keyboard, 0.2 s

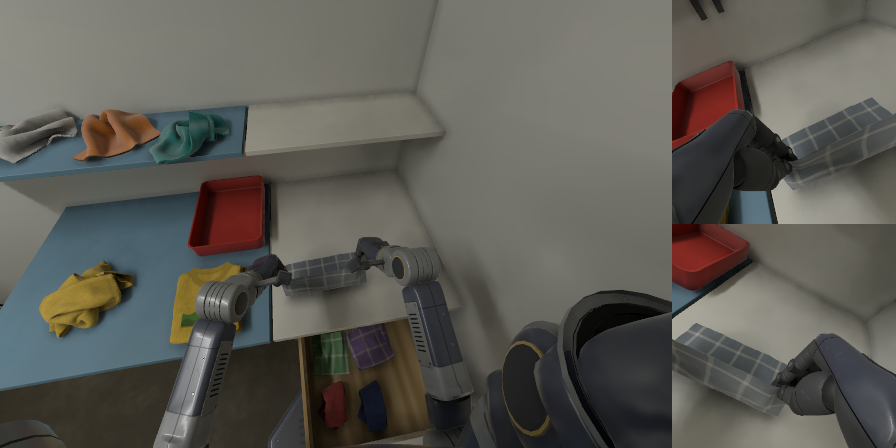R 59 609 328, -24 97 -3, -17 -1 99, 0, tips 10 46 123, 21 49 125, 2 53 127, -13 47 121, -28 49 109. L -135 623 295, 33 94 7, 17 1 -99, 0, tips 13 -47 123, 23 -51 126, 3 -54 129, -13 -47 122, -27 -49 110. Base. Head -10 52. Camera 1491, 0 79 61, 100 0 0

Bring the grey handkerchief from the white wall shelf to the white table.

R> f9 s5 k5 l1 L> f9 s5 k5 l1
